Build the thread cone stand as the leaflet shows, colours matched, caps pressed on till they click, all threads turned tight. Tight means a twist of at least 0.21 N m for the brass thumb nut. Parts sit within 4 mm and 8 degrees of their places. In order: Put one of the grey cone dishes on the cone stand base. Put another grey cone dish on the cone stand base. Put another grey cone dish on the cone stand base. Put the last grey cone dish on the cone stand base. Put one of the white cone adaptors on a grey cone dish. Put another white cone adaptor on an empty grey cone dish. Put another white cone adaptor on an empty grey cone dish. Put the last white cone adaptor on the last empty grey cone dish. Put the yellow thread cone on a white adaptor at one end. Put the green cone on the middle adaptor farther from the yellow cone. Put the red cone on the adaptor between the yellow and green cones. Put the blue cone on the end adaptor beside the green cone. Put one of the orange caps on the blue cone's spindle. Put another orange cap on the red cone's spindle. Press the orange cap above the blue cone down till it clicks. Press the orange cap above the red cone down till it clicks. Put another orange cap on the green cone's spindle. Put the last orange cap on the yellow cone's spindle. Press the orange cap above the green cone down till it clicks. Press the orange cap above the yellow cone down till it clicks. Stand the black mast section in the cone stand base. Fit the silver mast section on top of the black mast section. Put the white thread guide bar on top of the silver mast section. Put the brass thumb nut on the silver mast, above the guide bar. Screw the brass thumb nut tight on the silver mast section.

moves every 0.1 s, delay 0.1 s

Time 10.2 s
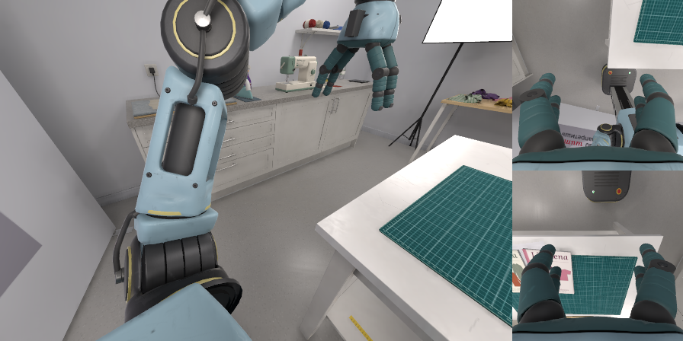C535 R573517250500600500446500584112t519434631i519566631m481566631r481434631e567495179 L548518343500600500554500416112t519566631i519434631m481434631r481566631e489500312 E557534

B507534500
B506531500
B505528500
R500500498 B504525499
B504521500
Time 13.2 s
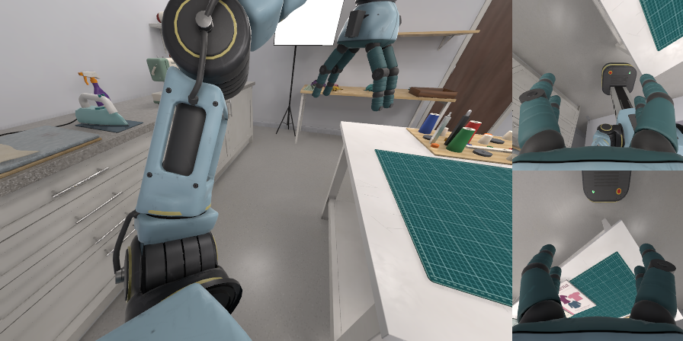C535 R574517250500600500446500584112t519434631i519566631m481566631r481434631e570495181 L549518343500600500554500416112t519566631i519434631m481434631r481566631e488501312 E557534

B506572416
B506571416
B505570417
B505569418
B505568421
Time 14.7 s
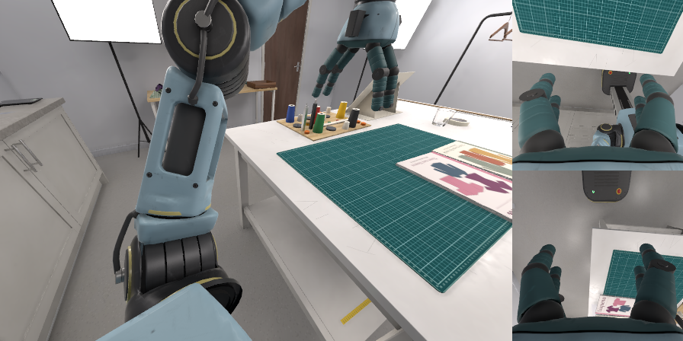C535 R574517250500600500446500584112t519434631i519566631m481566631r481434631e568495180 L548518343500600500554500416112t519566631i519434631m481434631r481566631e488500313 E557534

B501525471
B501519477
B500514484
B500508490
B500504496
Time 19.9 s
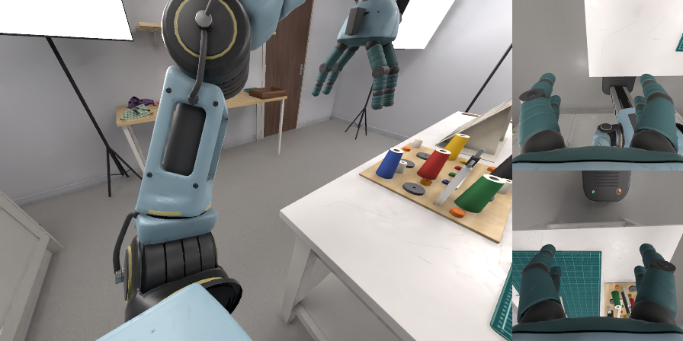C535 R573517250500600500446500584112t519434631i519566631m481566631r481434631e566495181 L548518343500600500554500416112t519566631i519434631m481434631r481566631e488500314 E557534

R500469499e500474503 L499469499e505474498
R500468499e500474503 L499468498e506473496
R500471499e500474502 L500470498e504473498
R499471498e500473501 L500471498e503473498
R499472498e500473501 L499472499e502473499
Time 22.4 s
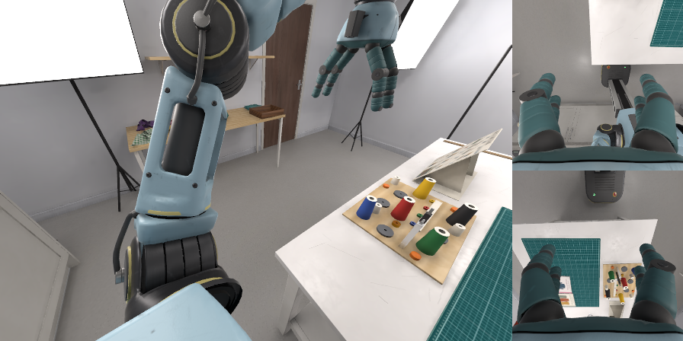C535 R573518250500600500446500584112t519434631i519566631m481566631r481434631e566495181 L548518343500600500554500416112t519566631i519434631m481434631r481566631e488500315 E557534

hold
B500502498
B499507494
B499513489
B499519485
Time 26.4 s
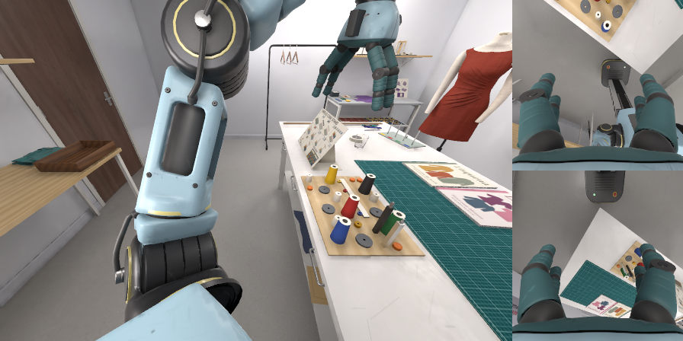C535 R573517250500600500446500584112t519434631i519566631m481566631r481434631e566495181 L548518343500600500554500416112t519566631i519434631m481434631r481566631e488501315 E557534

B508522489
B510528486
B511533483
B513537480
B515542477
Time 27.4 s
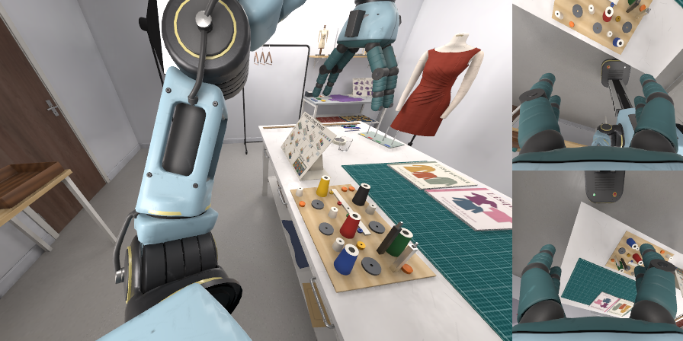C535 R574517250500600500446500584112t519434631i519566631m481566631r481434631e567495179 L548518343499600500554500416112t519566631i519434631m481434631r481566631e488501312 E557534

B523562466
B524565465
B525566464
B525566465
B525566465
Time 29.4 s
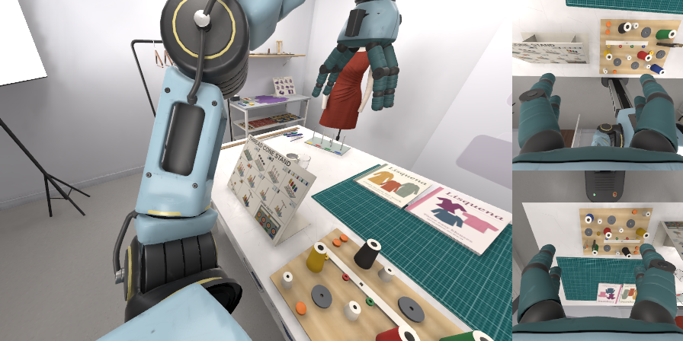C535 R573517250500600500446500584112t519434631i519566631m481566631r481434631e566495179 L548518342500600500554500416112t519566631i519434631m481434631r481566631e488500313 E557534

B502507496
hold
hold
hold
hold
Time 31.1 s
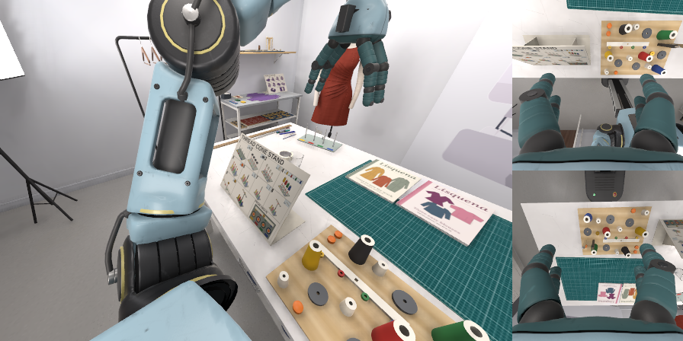C537 R572517254500600500441500581112t519434631i519566631m481566631r481434631e569495185 L541518345500600500559500420112t519566631i519434631m481434631r481566631e483500314 E554536

E369552
E360556
E366553
E386546
E418533
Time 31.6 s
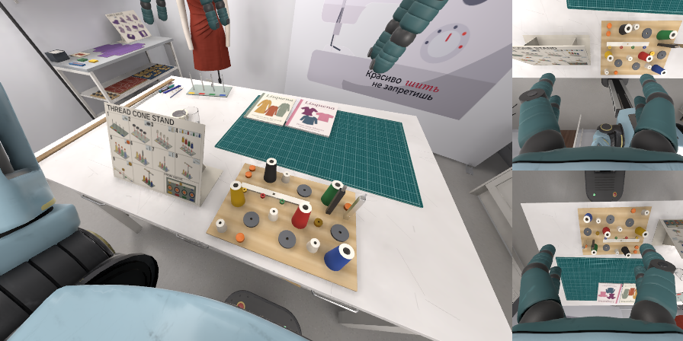C551 R542511294500600500404500528112t519434631i519566631m481566631r481434631e581489237 L462512348500600500596500472112t519566631i519434631m481434631r481566631e435495287 E516551

hold
hold
hold
hold
hold
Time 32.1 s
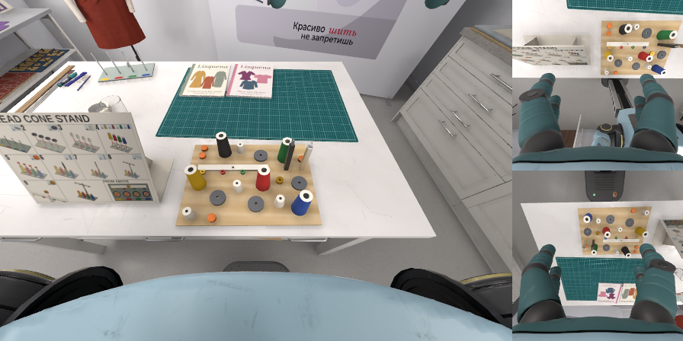C558 R523509304500600500400500500112t519434631i519566631m481566631r481434631e576487260 L431510334500600500600500500112t519566631i519434631m481434631r481566631e422493267 E500557

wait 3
R500502501
R499506507501502500500
R498512515503504500500e501505512
R496519524504505500500e502508518
R493527531506506501500e503512524
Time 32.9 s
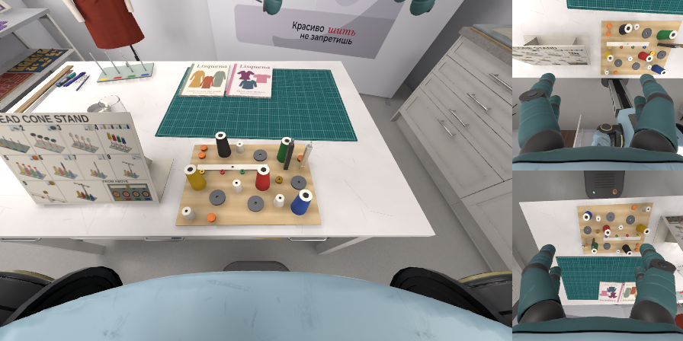C558 R522512308500600501400500503112t519434631i519566631m481566631r481434631e576488262 L431510334500600500600500500112t519566631i519434631m481434631r481566631e422493268 E500557

R491534539507507502500e503515528
R489540545509509503500e504520533
R486546550511510504500e505525537
R482552553513510506500e506530540
R477556555515509509500e507536541
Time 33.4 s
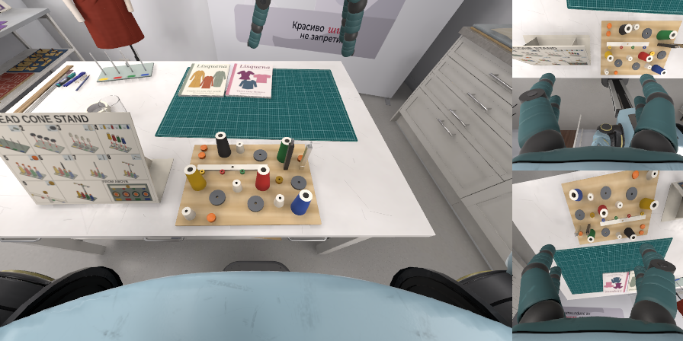C558 R517528326498599512401496515112t519434631i519566631m481566631r481434631e577495274 L431510334500600500600500500112t519566631i519434631m481434631r481566631e422492267 E500557

R472559555516508513500e508543542
R467561554517508517500e508551541
R461560550517507522500e509558539
R456558545517507527500e510565536
R452552538517506532500e511570531
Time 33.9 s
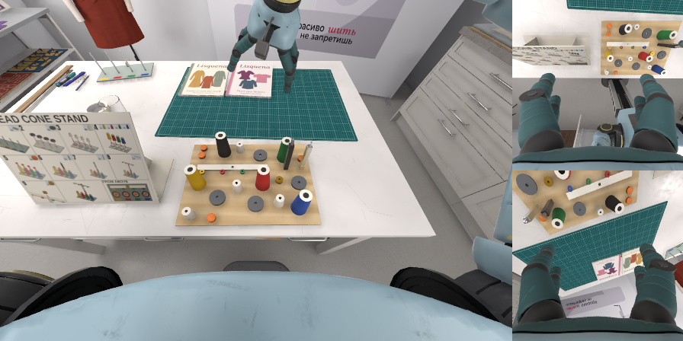C558 R502555351478590537408468523112t519434631i519566631m481566631r481434631e580518294 L431510333500600500600500500112t519566631i519434631m481434631r481566631e422492267 E500557

R451545530516505537500e512577525
R451536521515504541500e513582517
R455527511514503544500e512586509 Le502500502
R461517502512502547500e512589499
R471498497514500551500e514586489
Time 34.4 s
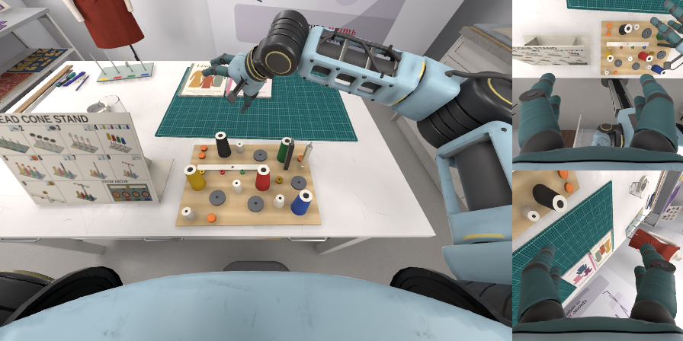C558 R482570361442561554437424518112t519434631i519566631m481566631r481434631e583544301 L431510333500600499600500500112t519566631i519434631m481434631r481566631e422492267 E500557

R487458502522496554500e515568484
R506409507534491551500e517534486
R521373502544484543500e517501492
R525366483549477530500e515481497
R516389460549469515500e507473502
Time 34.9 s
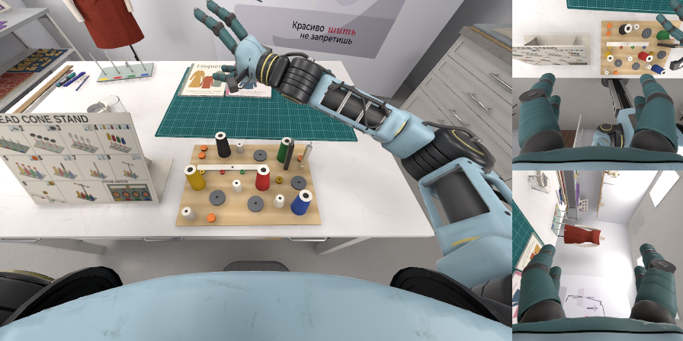C558 R480539363417486554502403478112t519434631i519566631m481566631r481434631e590565297 L431510333500600500600500500112t519566631i519434631m481434631r481566631e422492267 E500557

R496434442545463498500e496474506
R476488435538459481500e483474511
R464537439531460464500e473477513
R468572452524465452500e469476514
R482591469518473443500e468476512
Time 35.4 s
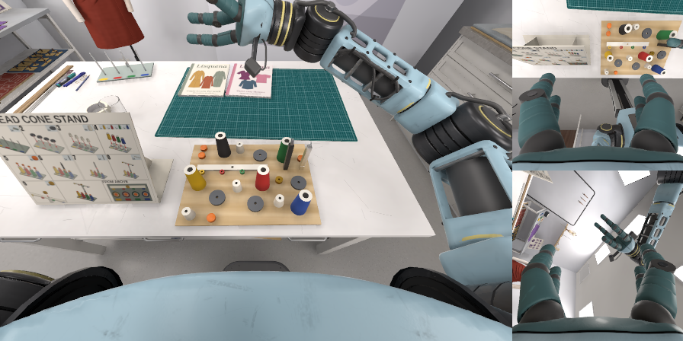C558 R474524339401486491516427434112t519434631i519566631m481566631r481434631e588554300 L431510333500600500600500500112t519566631i519434631m481434631r481566631e422492267 E500557

R501596487514482438500e469476509
R520590502511491436500e470476507
R535578515509500437500e470477506
R546562523509506441500e473478504
R552546527509511445500e474480503
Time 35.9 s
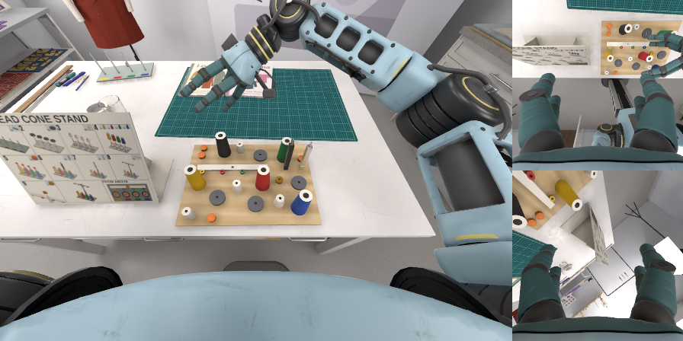C558 R478564336430568476471444422112t519434631i519566631m481566631r481434631e576545303 L431510333500600500600500500112t519566631i519434631m481434631r481566631e422492267 E500557

R553531527509514451500e478483501
R551517525509515457500e480485500
R545508521508515464500e481487500
R538501517507513472500e485491500
R529498512506511479500e488492500
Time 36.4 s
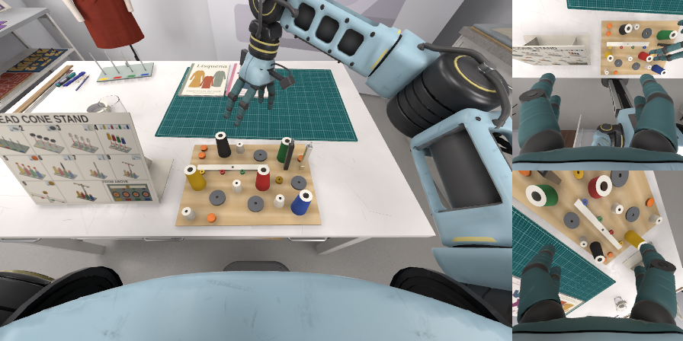C558 R500576348484598494432485428112t519434631i519566631m481566631r481434631e568539304 L431510333500600500600500500112t519566631i519434631m481434631r481566631e422492267 E500557

R520497507504507486500e491495500
R511498503503504492500
hold
hold
R501499498
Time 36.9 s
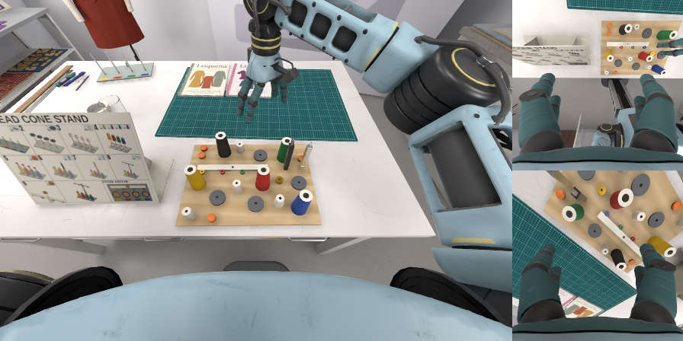C558 R507575351500600500425500434112t519434631i519566631m481566631r481434631e566537304 L431510333500600500600500500112t519566631i519434631m481434631r481566631e422492267 E500557

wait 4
R501499498
R502499497
hold
hold
hold
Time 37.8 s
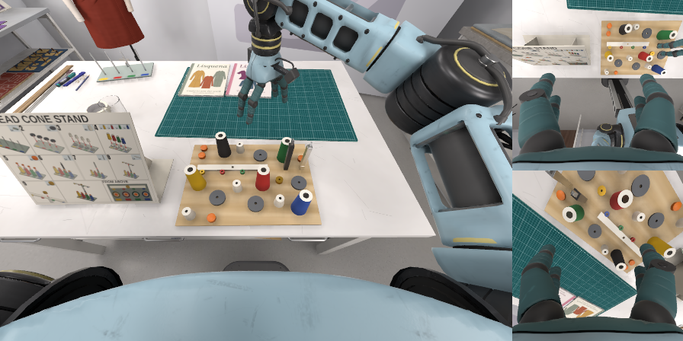C558 R507575350500600500425500434112t519434631i519566631m481566631r481434631e566536304 L431510333500600500600500500112t519566631i519434631m481434631r481566631e422492267 E500557

R501502499t500501500i500499500m500499500r500501500 L502502498t500499500i500501500m500501500r500499500
R500513502t500512500i500488500m500488500r500512500 L505513495t500488500i500512500m500512500r500488500e487504496
R498528504 L510529491500501500500e473508492
R496547508t500511500i500489500m500489500r500511500 L516548486500502500500t500489500i500511500m500511500r500489500e458516491
R495561510t500511499i500490499m500490499r500510499 L521562482500503500500t500489500i500511500m500511500r500489500e450526495
R495571513t500511500i500489500m500489500r500511500 L525570480t500489500i500511500m500511500r500489500e449536502
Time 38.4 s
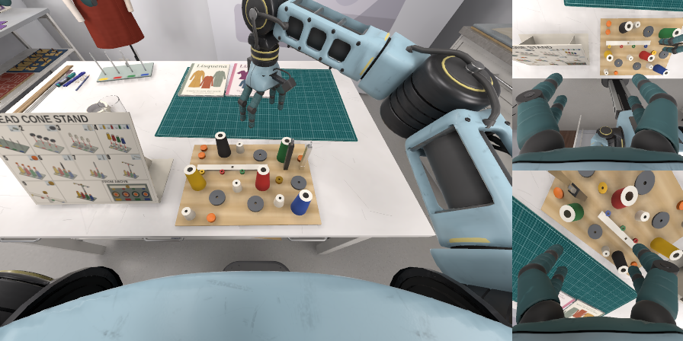C558 R507583352500600500425500434092t519446631i519555631m481555631r481445631e565540304 L434518331499600499600501499093t519554631i519445631m481445631r481555631e414494264 E500557

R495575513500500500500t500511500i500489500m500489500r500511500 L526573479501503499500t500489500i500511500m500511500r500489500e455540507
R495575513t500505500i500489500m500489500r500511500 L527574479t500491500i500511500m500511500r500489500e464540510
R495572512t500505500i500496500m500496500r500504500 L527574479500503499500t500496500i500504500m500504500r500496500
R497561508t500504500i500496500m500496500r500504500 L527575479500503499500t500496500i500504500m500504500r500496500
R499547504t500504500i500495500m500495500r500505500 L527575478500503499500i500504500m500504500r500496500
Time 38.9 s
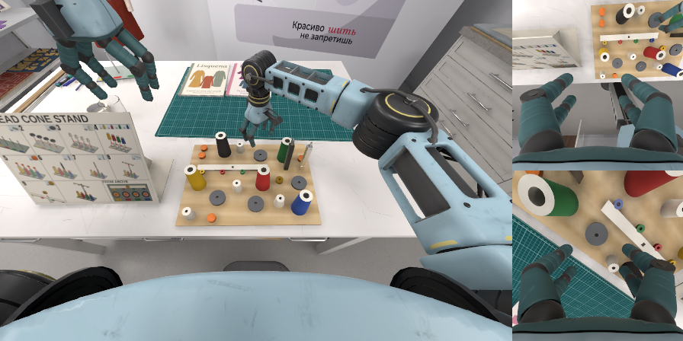C558 R504614358500600499425499434066t519459631i519541631m481541631r481459631e559554305 L444549323499600500600501495064t519540631i519459632m481459632r481541632e397509265 E500557

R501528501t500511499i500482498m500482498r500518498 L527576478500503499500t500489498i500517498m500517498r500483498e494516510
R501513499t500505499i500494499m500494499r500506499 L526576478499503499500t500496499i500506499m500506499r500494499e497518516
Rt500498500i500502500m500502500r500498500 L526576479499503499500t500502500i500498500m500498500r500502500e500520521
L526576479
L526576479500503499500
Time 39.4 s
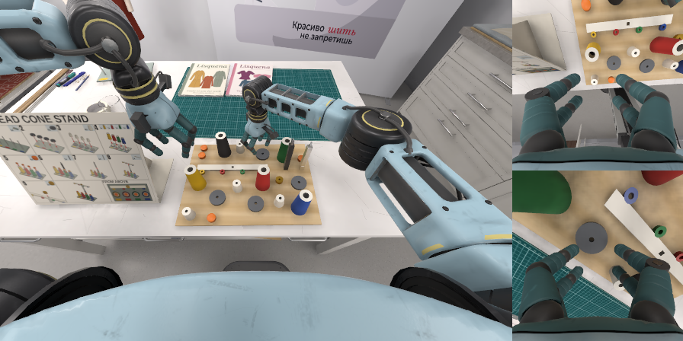C558 R504627359500600499425500434049t519466631i519532631m481532631r481468631e556560304 L455581315499600500600501491050t519534631i519468631m481468631r481532631e394517271 E500557

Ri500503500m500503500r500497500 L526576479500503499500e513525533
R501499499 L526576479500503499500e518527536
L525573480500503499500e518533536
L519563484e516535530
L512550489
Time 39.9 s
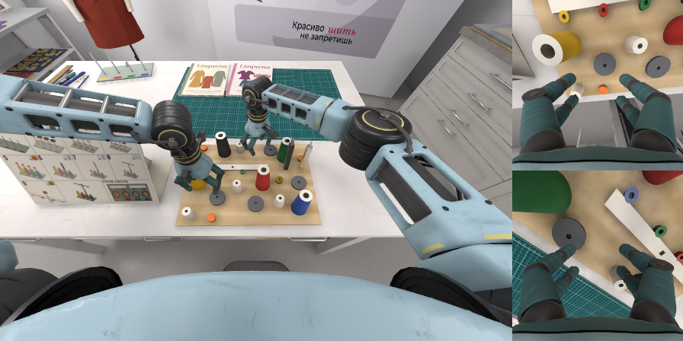C558 R504626359500600500425500434059t519462631i519537631m481537631r481463631e556560304 L466616307499600500599501486059t519537631i519463631m481463631r481537631e401530287 E500557

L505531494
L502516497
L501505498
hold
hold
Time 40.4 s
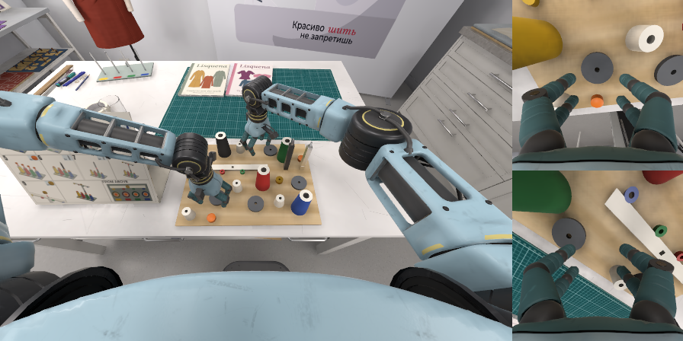C558 R504626359500600500425500434059t519462631i519538631m481538631r481462631e556560304 L468626305500600500599500486059t519537631i519463631m481463631r481537631e403534290 E500557

hold
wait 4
R503491499500498500500
R505484500500493500500
R508483501500478500500
R511488501500463500500 L501499498
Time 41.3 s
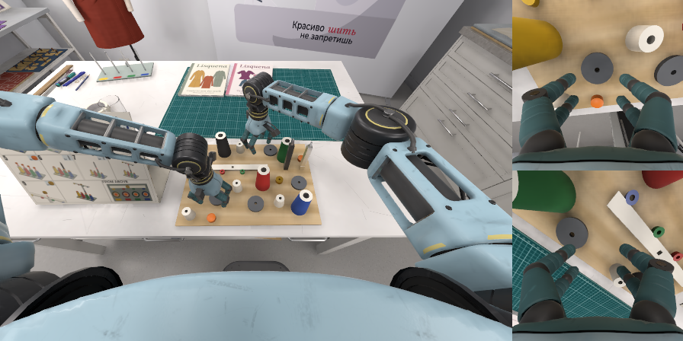C558 R504623359500600500428500431059t519462631i519538631m481538631r481462631e557559304 L468626305500600500599500486059t519537631i519463631m481463631r481537631e403534290 E500557

R514494501500452500500
R516497502501448500500
R515500502501447500500
R514503502500450500500
R511510501500463500500
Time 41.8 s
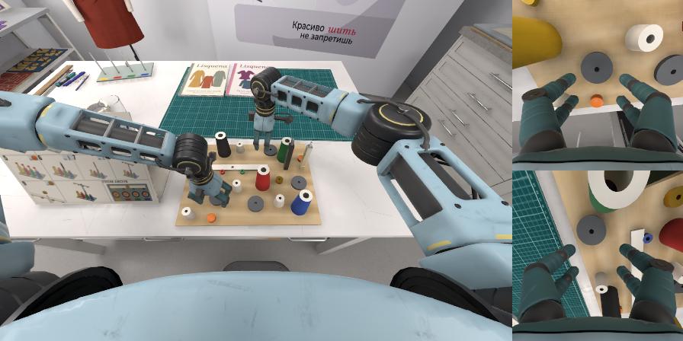C558 R510621361500600500489500401059t519462631i519538631m481538631r481462631e562557305 L468626304500600500599500486059t519537631i519463631m481463631r481537631e403534290 E500557

R508515501500478500500
R505513500
hold
R501502498500499500500
hold
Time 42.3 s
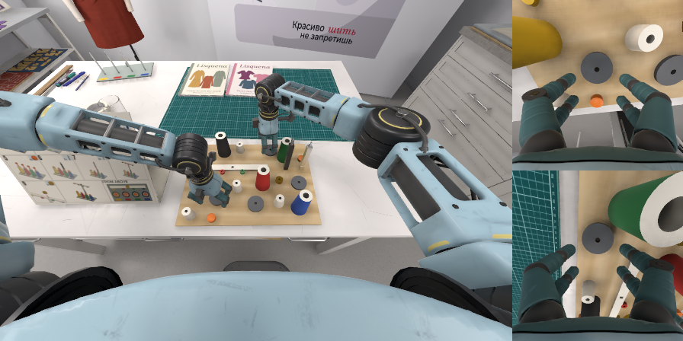C558 R512626361500600500516500401059t519462631i519538631m481538631r481462631e563559304 L468626304500600500599500486059t519537631i519463631m481463631r481537631e403534290 E500557

hold
hold
R501506499 L500507500
R501514499 L499514500e499513503
R501521498 L499520500e499521504
R501522499 L499522500e499521504
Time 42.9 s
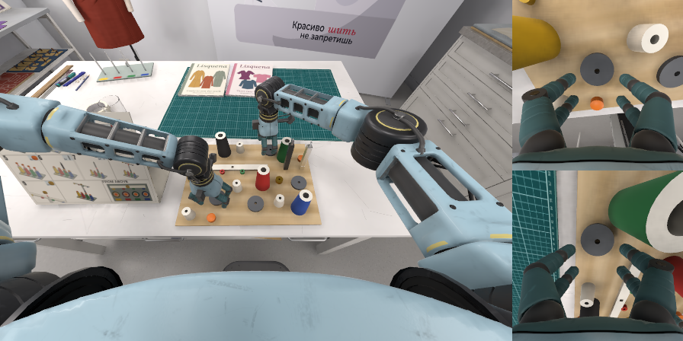C558 R512629361500600500516500401059t519462631i519538631m481538631r481462631e562560304 L468629305500600500599500486059t519537631i519463631m481463631r481537631e403536291 E500557

R501519498 L500519499
R501514499501500500500 L500514499
R501508498 L501508499
hold
hold
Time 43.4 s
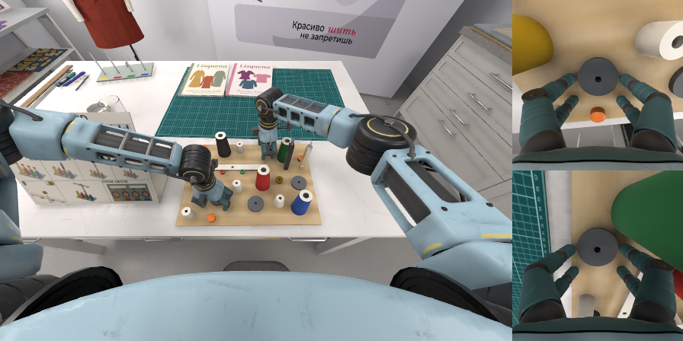C558 R512636361500600500516500401059t519462631i519537631m481537631r481462631e561564304 L468635305500600500599500486059t519537631i519462631m481462631r481537631e403542292 E500557

hold
Rt500505500i500495500m500495500r500505500 Lt500495500i500506500m500506500r500495500
Li500510500m500510500
Rt500505500r500505500 L500501499t500495500i500505500m500505500
Rt500505500i500495500m500495500r500505500 Lt500495500i500505500m500505500r500495500
Rt500501500i500499500m500495500r500505500 Lt500499500i500501500m500505500r500495500
